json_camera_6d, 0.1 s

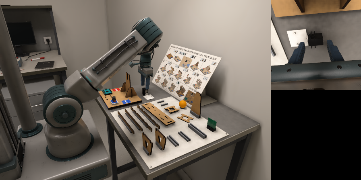R 60 -29 1097, 1 90 43, -41 -39 82, 50. Base. Camera 1370, -1 -90 -43
{"arm": {"position": [0.060, -0.029, 1.097], "rotation": [-0.910, 0.187, -0.370, -0.415, -0.389, 0.823], "gripper": 0.050}, "base": [0.000, 0.000, 0.000]}

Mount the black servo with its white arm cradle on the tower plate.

{"arm": {"position": [0.060, -0.026, 1.098], "rotation": [-0.910, 0.183, -0.372, -0.414, -0.389, 0.823], "gripper": 0.050}, "base": [0.000, 0.000, 0.000]}
